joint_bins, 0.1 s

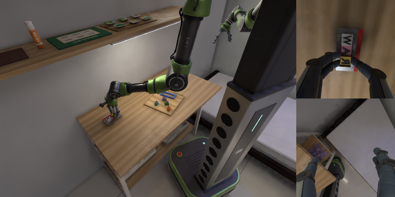R joints 37 39 57 39 -107 75, 598 -519 250, 4 -2 -100, -24 -97 1, 126, tips 0 -75 146, 12 74 147, -12 74 147. L joints 56 0 79 24 -45 132, 343 577 47, -5 10 -99, 93 38 -1, 20, tips 0 19 145, 12 -18 146, -12 -18 147. Torso joints 761. Base. Camera -402 592 757, 72 -26 -65, -39 -92 -6

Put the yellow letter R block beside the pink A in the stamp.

128 128 128 128 128 128 255 128 128 128 128 128 128 128 128 128 128 128 126 129 129 127 10 128 128 128 128 128 128 128 128 128 128 128 128 128
